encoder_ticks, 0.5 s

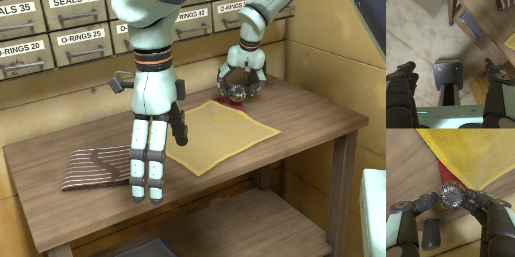R joints 51 33 8 85 -45 34 -40, 534 -755 64, 25 -27 -93, 96 19 21, 56, tips 0 -39 177, 15 41 178, -15 39 178. L joints -46 40 -15 91 -28 72 108, 528 -62 215, 0 0 -100, 0 -100 0, 152, tips 0 92 177, 15 -91 178, -15 -91 178. Torso joints 516. Camera 274 543 610, 28 -85 -46, -96 -27 -7
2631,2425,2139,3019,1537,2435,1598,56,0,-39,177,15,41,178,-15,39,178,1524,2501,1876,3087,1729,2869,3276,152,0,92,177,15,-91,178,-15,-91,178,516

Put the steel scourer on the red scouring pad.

2632,2451,2143,2992,1500,2385,1540,55,0,-38,177,15,38,178,-15,40,178,1524,2501,1876,3086,1729,2870,3276,152,0,92,177,15,-91,178,-15,-91,178,516
